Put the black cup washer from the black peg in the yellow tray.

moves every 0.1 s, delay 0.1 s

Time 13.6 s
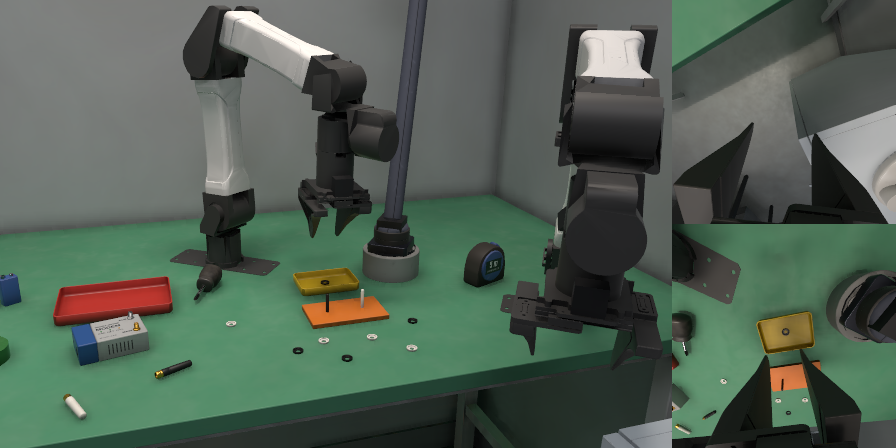C519 R496588501500600506597499524040 L562586397500600502594501467075

hold
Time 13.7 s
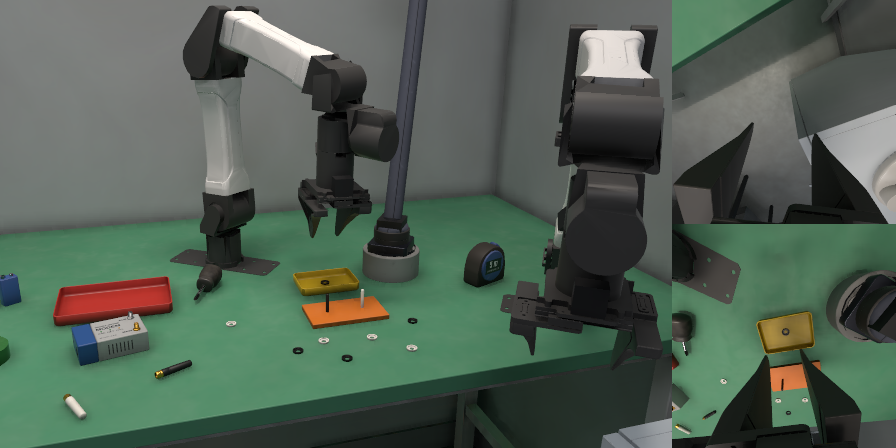C519 R496588501500600506597499524040 L562586397500600502594501467075

done
